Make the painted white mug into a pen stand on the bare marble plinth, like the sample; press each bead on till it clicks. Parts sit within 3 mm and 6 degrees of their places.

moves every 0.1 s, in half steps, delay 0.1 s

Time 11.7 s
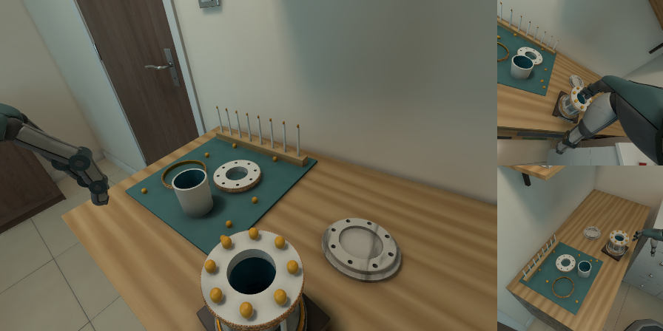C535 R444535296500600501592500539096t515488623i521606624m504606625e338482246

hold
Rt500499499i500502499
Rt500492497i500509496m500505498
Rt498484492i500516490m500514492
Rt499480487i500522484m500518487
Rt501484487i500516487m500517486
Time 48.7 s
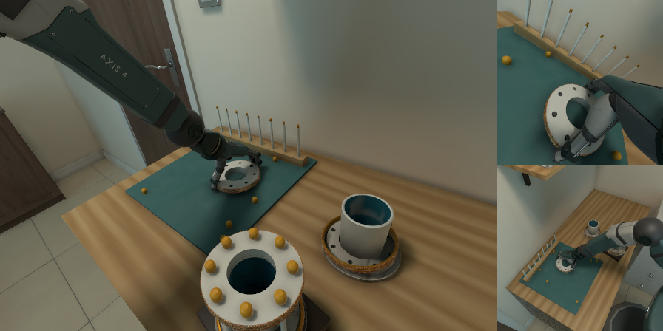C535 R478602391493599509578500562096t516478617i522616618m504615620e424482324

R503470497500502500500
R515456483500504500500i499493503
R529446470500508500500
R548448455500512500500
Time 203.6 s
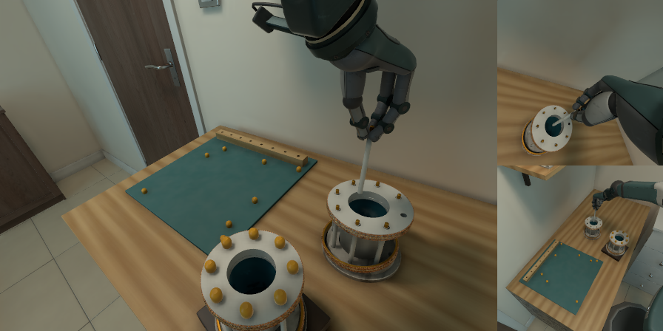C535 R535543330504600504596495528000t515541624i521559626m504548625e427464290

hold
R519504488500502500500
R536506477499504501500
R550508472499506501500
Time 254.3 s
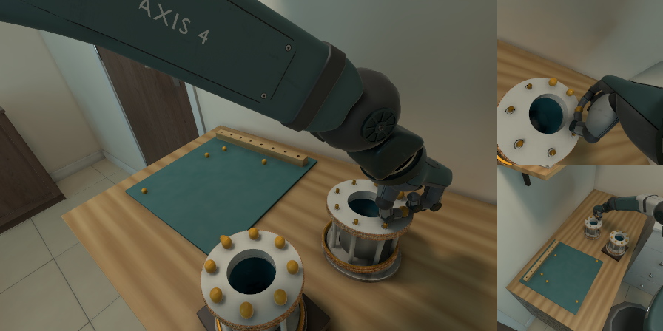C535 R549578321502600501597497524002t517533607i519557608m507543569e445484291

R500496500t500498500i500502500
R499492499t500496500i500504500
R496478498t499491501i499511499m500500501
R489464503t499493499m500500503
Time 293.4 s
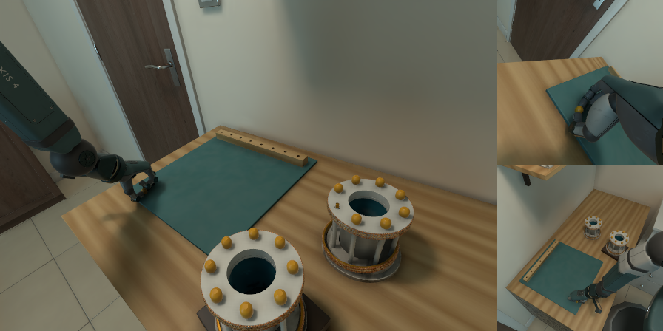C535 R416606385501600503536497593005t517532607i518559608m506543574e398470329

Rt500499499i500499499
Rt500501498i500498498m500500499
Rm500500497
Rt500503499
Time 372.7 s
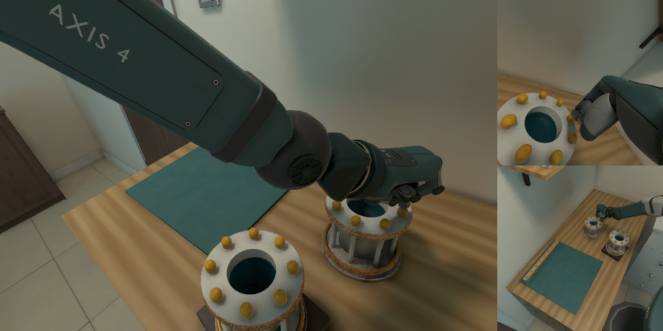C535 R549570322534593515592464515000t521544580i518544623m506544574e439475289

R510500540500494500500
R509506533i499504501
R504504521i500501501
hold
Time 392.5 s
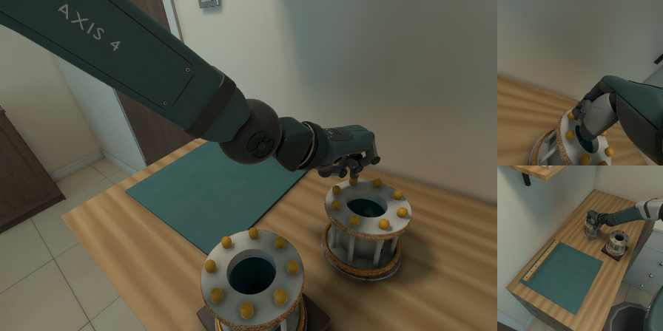C535 R536571341533592519589463526000t521544580i517548625m506544574e435473296

R500522500
R500526500497500506500
R500528500496500507500
R500532500497500508500i500497499
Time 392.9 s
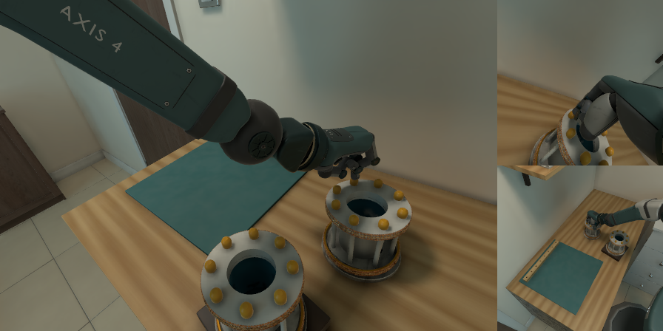C535 R537572341532593519589464527000t521544580i517550625m506544574e435474296

hold
hold
R499534499i501496499
R499530499i501495498
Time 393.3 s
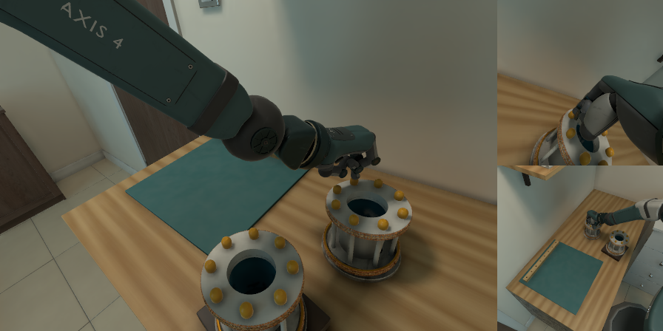C535 R537572341530593519590465527000t521544580i517550625m506544574e436474296

R499514499499500501500
R500498497500500497500
R501486499500500497500i500498499
R500478500
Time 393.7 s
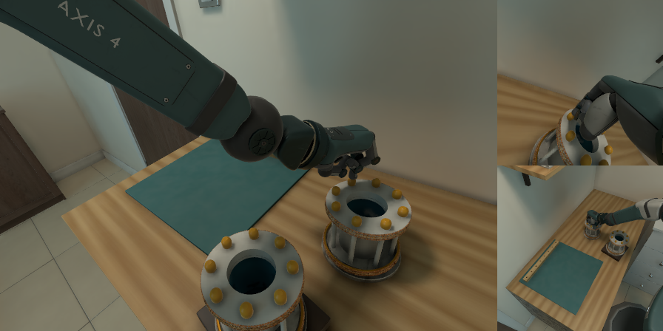C535 R536571341532593519589464527000t521544580i518546623m506544574e435473296

R500482500i500501501
Ri500502501
hold
hold
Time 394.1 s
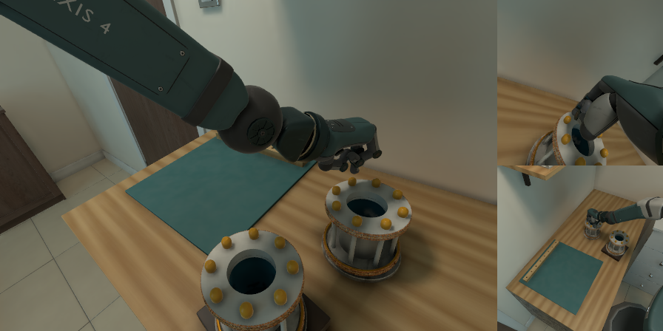C535 R537568341532593519589464527000t521544580i518547624m506544574e433472296

R507500499501500499500
R516500496501502499500
R528502492
R537502490500504500500
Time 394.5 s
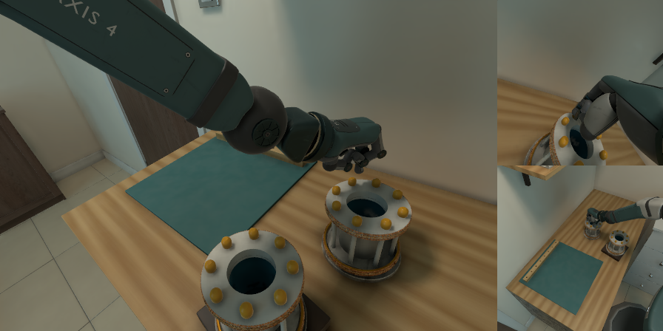C535 R539568340532593519589463526000t521544580i518548624m506544574e434472296

R534504492
R527506494
R514506495
hold
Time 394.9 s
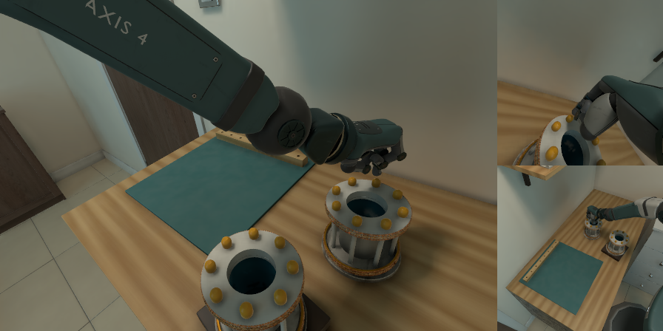C535 R546569339533593518590464524000t521544580i518548624m506544574e438477295

R499500499500500500500
hold
hold
R500506500
R500512500
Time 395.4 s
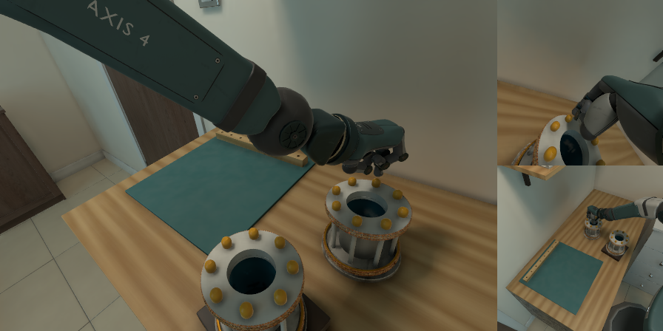C535 R546569339533593518590464524000t521544580i518548624m506544574e438476295

R501512499
R501510499
R499506499i500498500
R497506500
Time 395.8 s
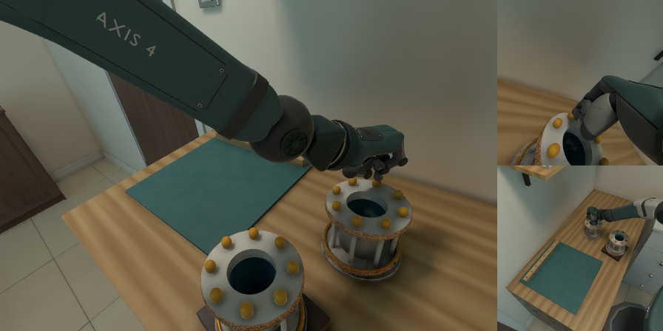C535 R546571338533593518590463524000t521544580i518548624m506544574e439478296

R500508500i499500500
R501512501
hold
Ri500501500
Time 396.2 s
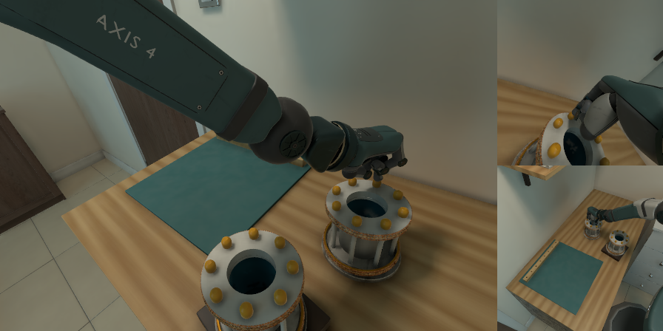C535 R546571339533592518590463524000t521544580i517548625m506544574e439478296

hold
hold
hold
R500508500i499503501
hold
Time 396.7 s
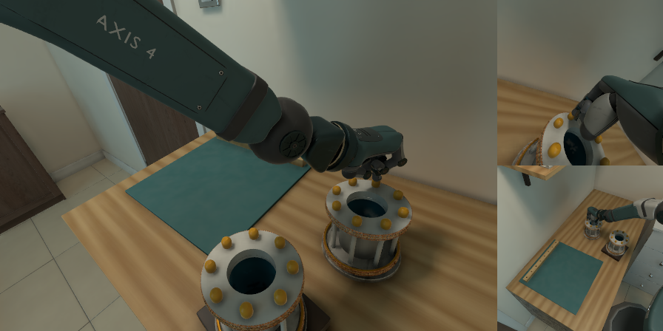C535 R546571339533593518590463524000t521544580i517546624m506544574e439478296

R501508499i499503501
R503506497
R503502497
R501494499
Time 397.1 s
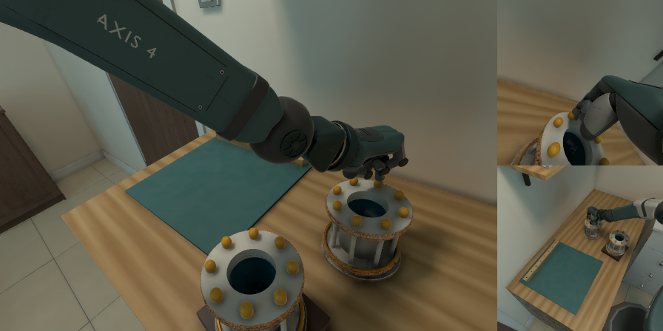C535 R546571338533593518590463524000t521544580i517549625m506544574e439478296

R499486501
R497480503
R499484501i500499500
hold
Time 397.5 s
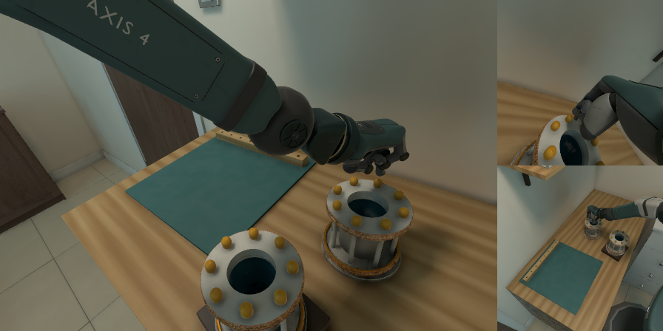C535 R546568339533593518590463524000t521544580i517549625m506544574e438476295

hold
hold
R494500497
R489500494
R482500490
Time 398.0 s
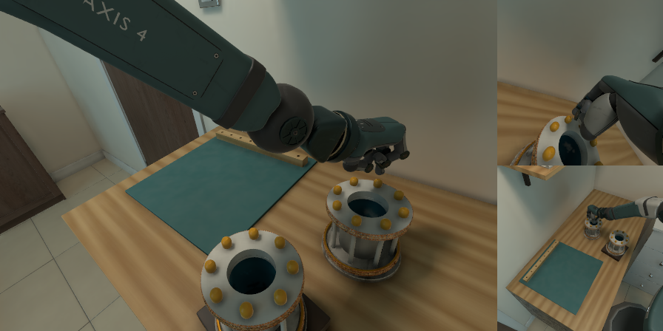C535 R545568338533593518590464524000t521544580i517548625m506544574e438476295

R474500484500502500500
R453500470
R435500460500502500500
R435500460500502500500
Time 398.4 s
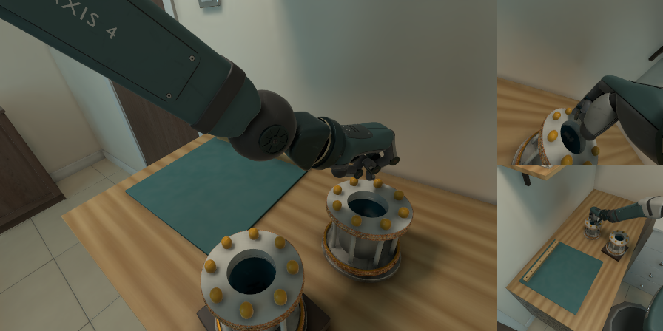C535 R537568333533593518590463523000t521544580i517548625m506544574e432469292

R446502466500502500500
R462506478
R476506487
R490504493
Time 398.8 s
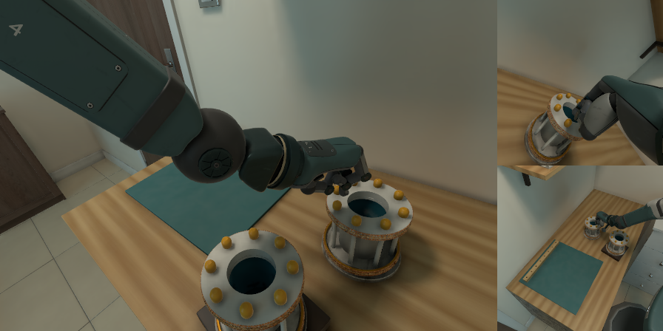C535 R527568328534592517590463522000t521544580i517548625m506544574e428465290

R497502497
R500500500501500501500
R500500500
hold
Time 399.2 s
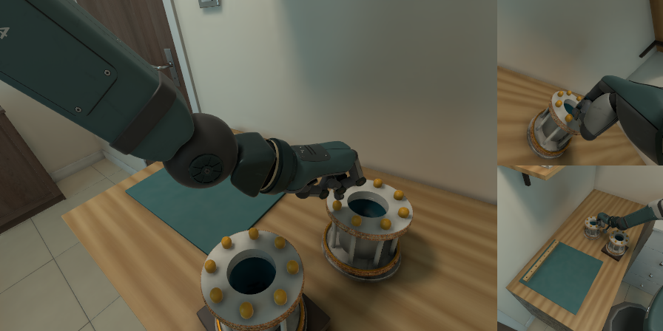C535 R525569327534593517590463521000t521544580i517548625m506544574e428465290

hold
R500506500
R500512500499500501500
R500514500
R499512499500500500500
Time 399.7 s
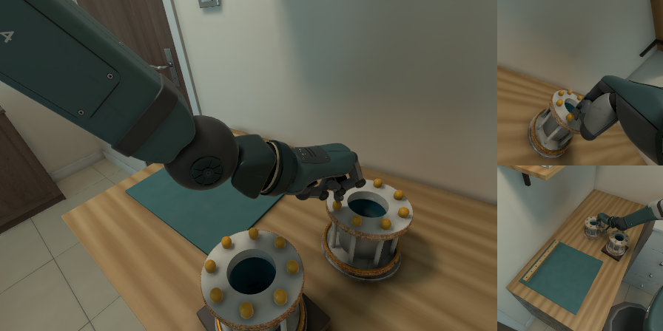C535 R525570327533593517591464521000t521544580i517548625m506544574e428465290

R499508499i500499500
R499508499
R500512500
R500514500498500504500
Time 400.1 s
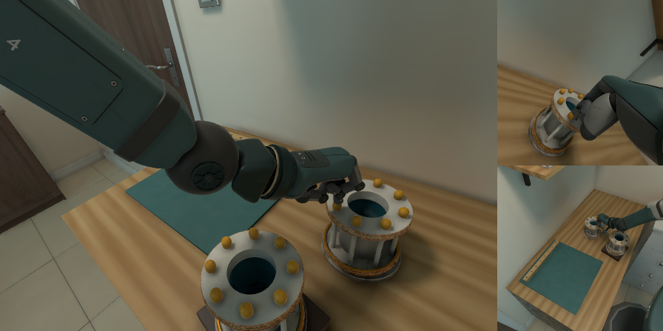C535 R525571327534593517591463521000t521544580i517548624m506544574e429466290

R500518500
R500520500498500507500
R500524500497500508500
R500526500497500508500i500501500
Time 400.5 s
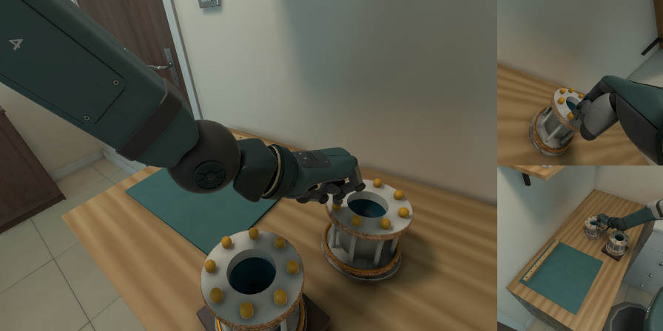C535 R525571327532593517591465521000t521544580i517547624m506544574e429466290

R500530500497500508500
R500534500
R499534499497500506500
Ri500501501
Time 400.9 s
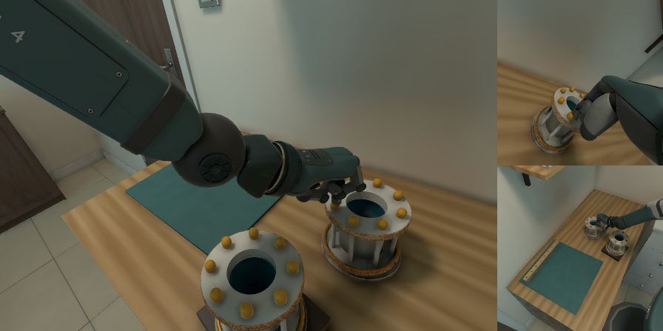C535 R526572327529594516592468521000t521544580i518545624m506544574e429466291

hold
Ri499503501
hold
hold
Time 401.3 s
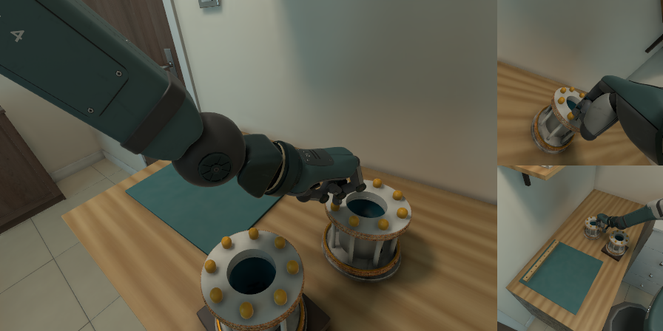C535 R525572327529594516592468521000t521544580i517547624m506544574e429466290

Ri500501500
hold
hold
R499522499500500500500i499503501
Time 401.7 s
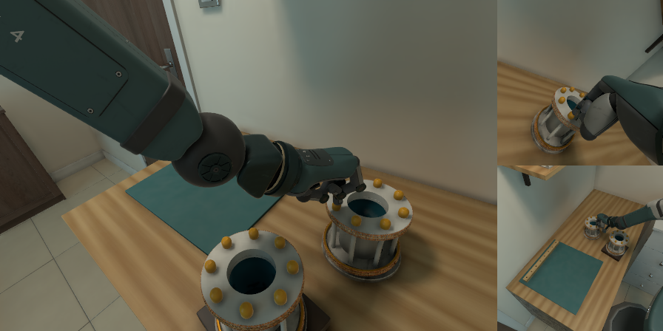C535 R525572327529594516592468521000t521544580i517547624m506544574e429466290

R499502499502500493500i499502501
R500490500502500493500i499503501
R503480500500500494500
R503480500500500497500i500501500
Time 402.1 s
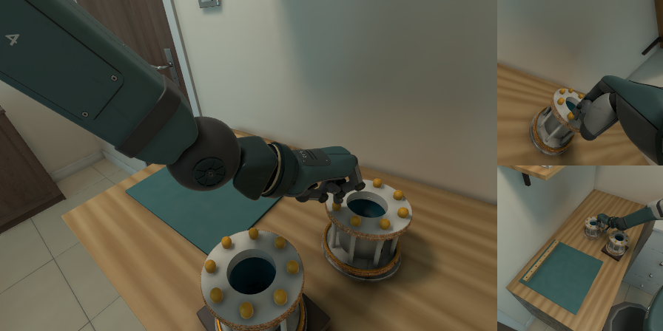C535 R525571327532593517591465521000t521544580i517549625m506544574e428466290

Ri500499500
Ri500499500
Ri500499500
hold
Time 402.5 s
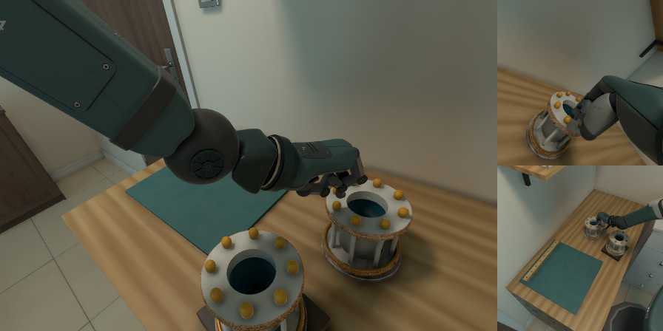C535 R526568327533593517591464521000t521544580i517549625m506544574e427465290

R500484500
R499464499
R495448491498500504500
R492444480496502510500
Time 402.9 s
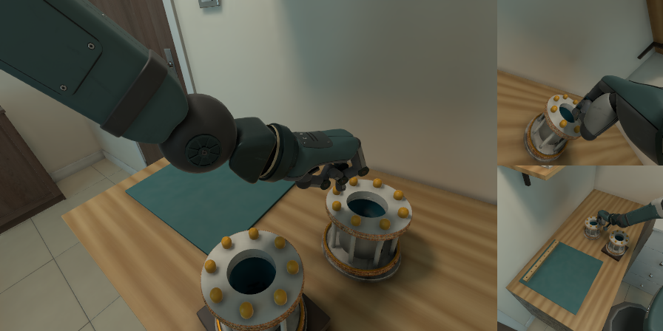C535 R525563327533593517591464521000t521544580i517548625m506544574e425463289

R488458470493502515500
R484478460488502519500
R481492454487502524500
R481500451487502524500
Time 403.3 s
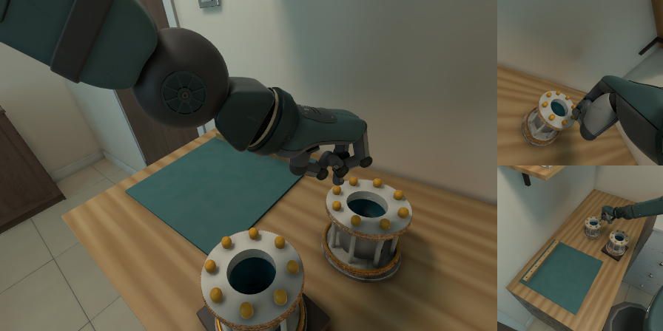C535 R522556319522597510595477522000t521544580i517548625m506544574e418458285

R484500454488502522500
R488502461490502518500
R489502471493500513500
R492500480496500510500
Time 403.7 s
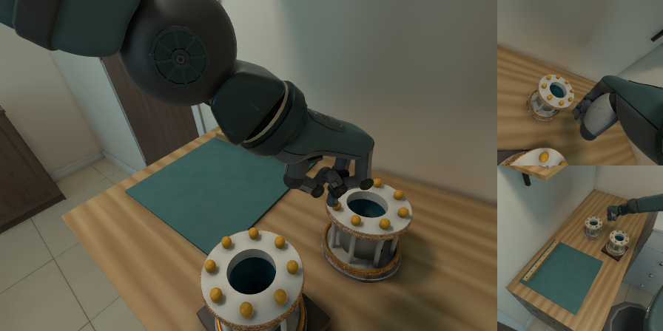C535 R518556311507600503597493522000t521544580i517548625m506544574e416456283

R496500487497500506500
hold
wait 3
Rt499500509i499510502m500500505
Rt497490531i499529504m499506525
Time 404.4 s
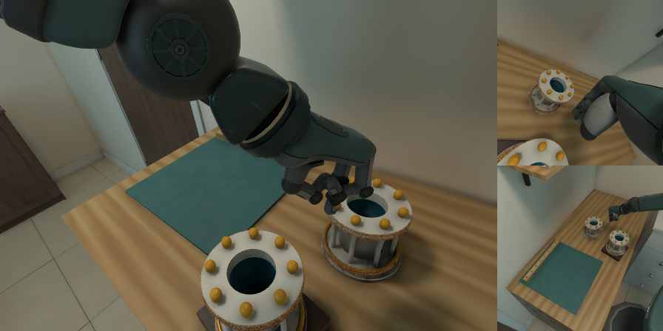C535 R517556308504600501598496522000t521544580i517548625m506544574e416456282

Rt495465543i501543503m498531545
Rt495447531i501546498m499557542
Rt497459512i504531496m499555522
Rt499476499i503518496m500526505
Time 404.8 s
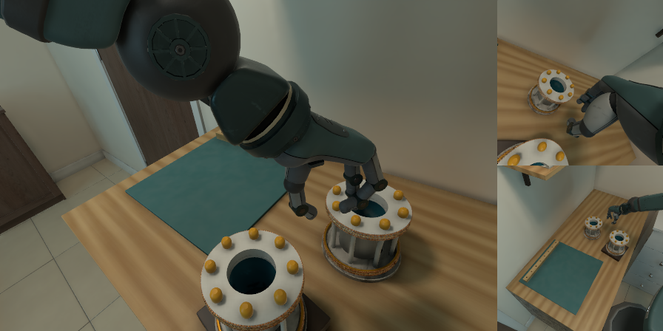C535 R517556308504600501598496522053t516513625i517588628m505573621e416456282

Rt500490498i503508498m500512500
Rm500505500
hold
R499500501499498501500t500510501i500493501m500491499
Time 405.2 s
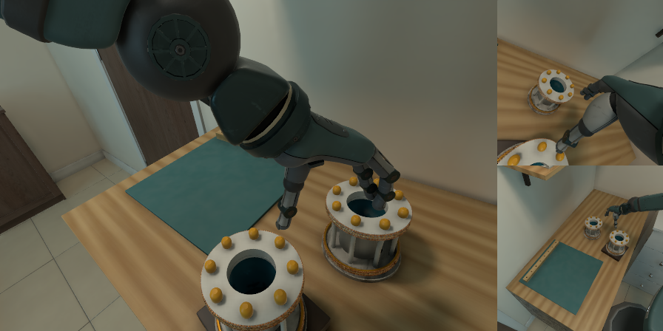C535 R517556308504600501598496522096t515488623i521605624m504605626e416456282

R496502510497494503500t500511501i500492501m500489499
R494504520494490503500t500507501i500493501m500496500
R491508528490484504500m500499500
R488510534487478504500t500506501i500496501m500497500
